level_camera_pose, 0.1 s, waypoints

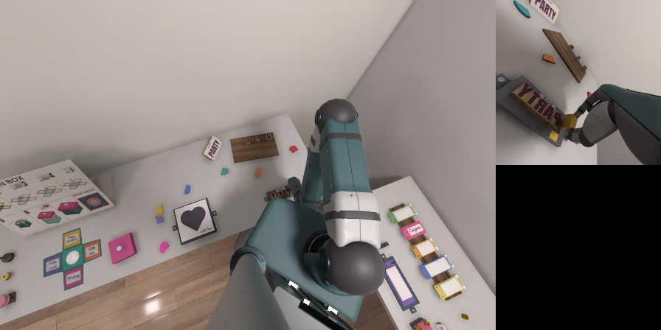R 224 926 243, 21 97 13, -22 -8 97, 14, tips 15 26 124, 16 65 125, 7 45 62. Base. Head 31 69. Camera 984, 0 93 36, 100 0 0
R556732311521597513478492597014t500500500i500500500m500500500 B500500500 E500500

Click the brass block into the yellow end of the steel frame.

R556735311520597514481490598000t501510498i501491497 B501500500 E499499
